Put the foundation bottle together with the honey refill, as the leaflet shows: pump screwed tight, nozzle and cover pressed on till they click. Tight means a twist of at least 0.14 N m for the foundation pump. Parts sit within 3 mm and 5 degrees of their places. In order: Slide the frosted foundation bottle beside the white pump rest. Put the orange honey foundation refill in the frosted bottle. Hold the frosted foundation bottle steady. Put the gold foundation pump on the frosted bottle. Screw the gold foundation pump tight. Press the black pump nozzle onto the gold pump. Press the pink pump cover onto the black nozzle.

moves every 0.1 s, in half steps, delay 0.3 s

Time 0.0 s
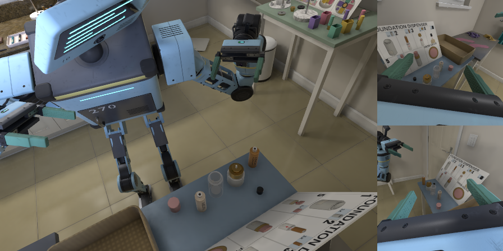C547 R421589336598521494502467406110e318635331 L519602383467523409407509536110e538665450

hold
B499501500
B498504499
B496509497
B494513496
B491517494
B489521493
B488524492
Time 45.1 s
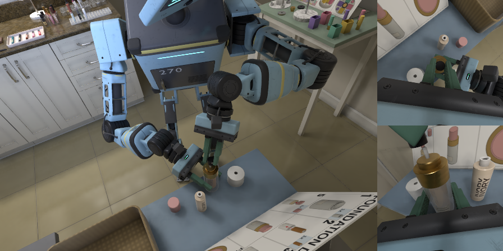C547 R504666341579528445442500418046e403679414 L500644342478585451409500541019e582611399

L501516499
L500520500
L501520499
hold
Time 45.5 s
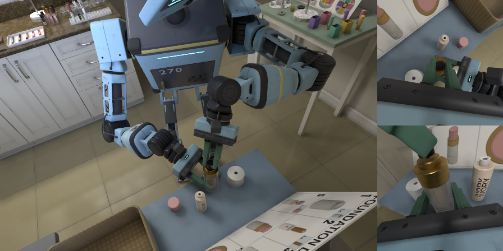C547 R504666341579528445442500418046e403679414 L500646342478584451409500542019e581613399

L501514499
L501506499
L501500499
L501496499
L503494500
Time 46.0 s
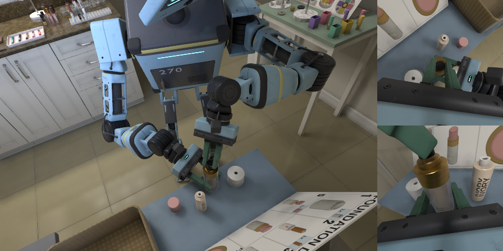C547 R504666341579528445442500418046e403679414 L500646342477584450409500542019e582613399

hold
hold
R497502500
L500500500500500500500
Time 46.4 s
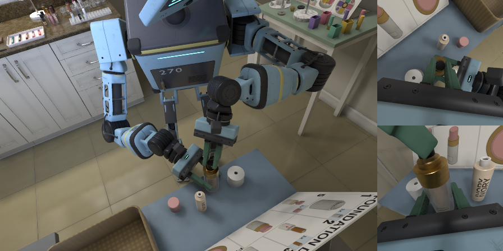C547 R504666341579528445442500418046e403679413 L500646342478585452409500542019e581613399

hold
hold
hold
L500500500500500500500
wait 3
L500500500500500500515
hold
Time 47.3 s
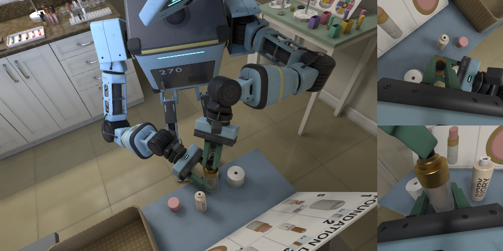C547 R504666341579528445442500418046e403679414 L500646342477584452409499542019e581613399

hold
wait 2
L500490500499502499500
L499476499500504497522
L485460493501508499500
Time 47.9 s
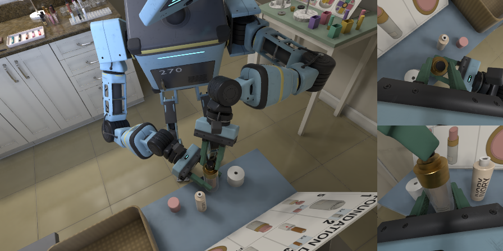C547 R504666341579527445442500418046e403679414 L500646342477584452409499542034e581613399

L463450483500514500500
L441470468503518497500
L421510457510522493500
L414544455517522489500
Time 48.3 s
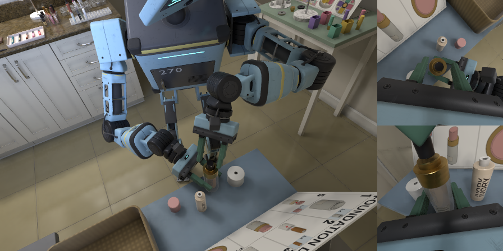C547 R504666341579528445442500418046e403679414 L499642341477585452410500545056e580611398

L421564460523522483500
L438572468526520480500
L449576474524520479500
L465566481519516482500
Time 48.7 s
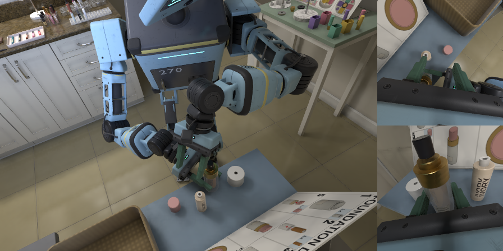C547 R504666341579528445442500418046e403679414 L483642333474589463418500558056e562609391

L480548491511510489500
L494528497506506494500
hold
L500502500
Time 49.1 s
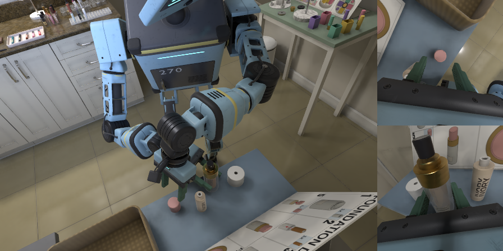C547 R504666341579527445442500418046e403679414 L472657327483597482428500569056e537611388

hold
hold
L500512497
L499524496500498500500
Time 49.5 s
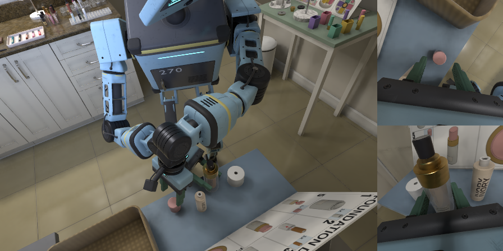C547 R504666341579528445442500418046e403679414 L471660327485598486430500571056e533612389

L497534497
L497538497
L499536499
L499530499
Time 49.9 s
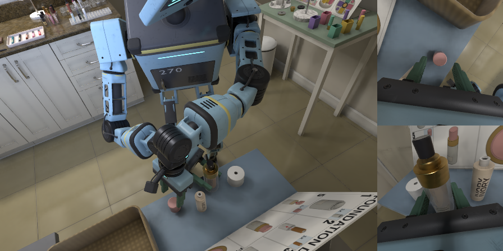C547 R504666341579528445442500418046e403679414 L471663326486598485429500571056e533613389

L500526497
L500522500
hold
L500504500500500500460
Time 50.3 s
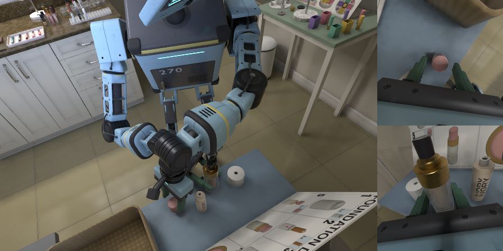C547 R504666341579528445442500418046e403679414 L470670326486598485429500570056e532617389

L499500499500498500460
L500500500500500500460
L500500500500500500463
L500498500
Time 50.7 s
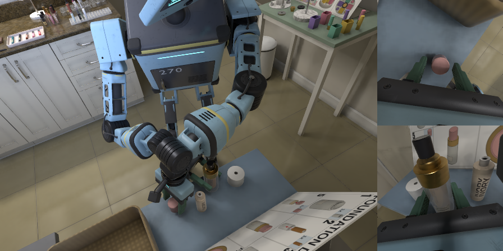C547 R504666341579528445442500418046e403679414 L470673326486598485429500570051e532619389

L500486500
L501468501500498500500
L507440504500492500500
L511414509500488500500
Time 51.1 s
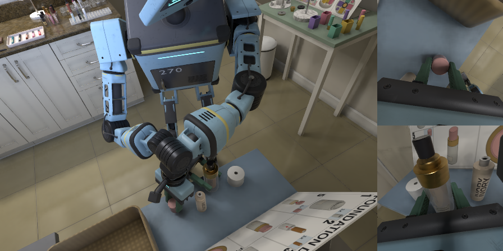C547 R504666341579528445442500418046e403679414 L470673326486598485429500570036e532619389

L525400517500484500500
L536396529500482500500
L553404537500482500500
L565416546501482499500
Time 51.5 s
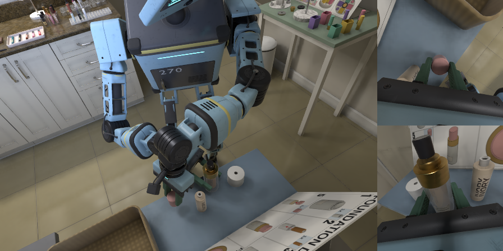C547 R504666341579528445442500418046e403679414 L472661327486598484425500566036e535613388

L576432555503482500500
L583448559501482501500
L584472560500482500500
L577496556501486499500
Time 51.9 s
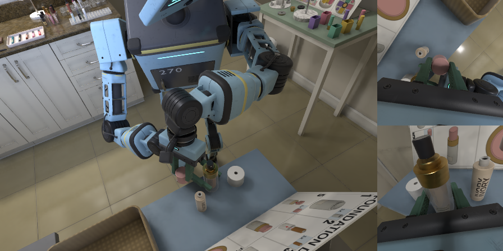C547 R504666341579528445442500418046e403679414 L482640334489598482417501555036e549603389

L551516537503490500500
L527522519503494500500
L510518507
L501508501501498499500
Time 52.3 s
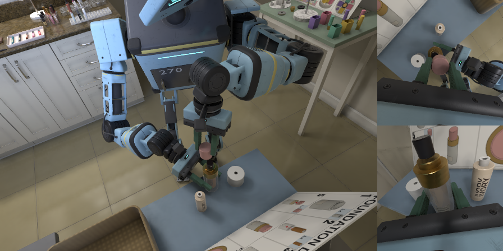C547 R504666341579528445442500418046e403679414 L500633347491598480410501545036e569601394

hold
hold
L497502489
L490504476
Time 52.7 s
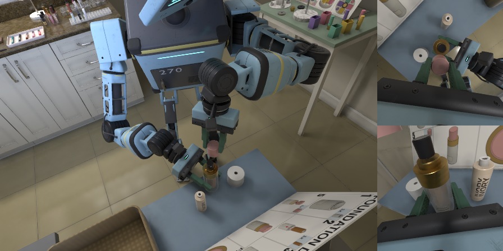C547 R504666341579528445442500418046e403679414 L503636349492598481409500542036e573603395

L485508467499502501500
L485514464499502501500
L490528476
L497536491
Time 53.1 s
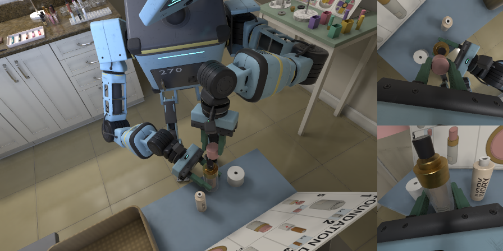C547 R504666341579528445442500418046e403679414 L502637347492598481409500541036e571603394

L500532500
L500522500
L500518500
L500520500
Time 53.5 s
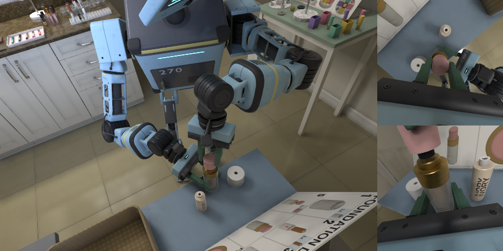C547 R504666341579528445442500418046e403679414 L500642342491598481409500542036e568605393

L501524499
L501520499
hold
hold
